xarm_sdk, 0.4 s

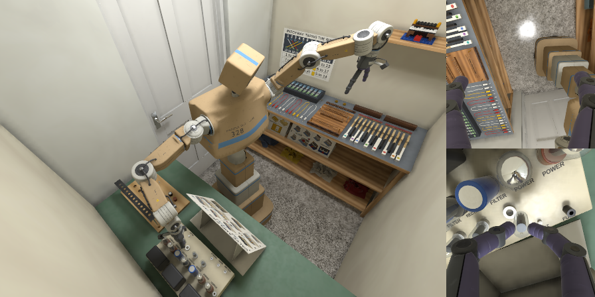R 271 -580 140, 0 1 -100, -94 34 1, 14, tips 0 -14 145, 0 16 146. L 389 436 622, 0 0 -100, 0 -100 0, 126, tips 0 75 146, 0 -74 147. Base. Camera 740 -588 1227, -56 37 -74, 61 79 -7
right.set_servo_cartesian([270.9, -579.5, 139.8, 179.7, 0.4, -109.7])
right.set_gripper_position(94)
right.move_thumb(0.0, -14.5, 145.2)
right.move_index(0.0, 16.1, 146.1)
left.set_servo_cartesian([388.7, 435.8, 622.3, -179.9, -0.1, -0.1])
left.set_gripper_position(850)
left.move_thumb(0.0, 74.6, 146.0)
left.move_index(0.0, -74.1, 146.5)
base.move(0.0, 0.0, 0.0)

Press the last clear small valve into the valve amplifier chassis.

right.set_servo_cartesian([290.7, -581.4, 139.7, 180.0, 0.1, -108.9])
right.set_gripper_position(0)
right.move_thumb(0.0, 6.9, 134.2)
right.move_index(0.0, -16.7, 127.8)
left.set_servo_cartesian([388.1, 435.9, 622.6, -179.9, -0.1, -0.1])
base.move(0.1, 0.0, 0.0)
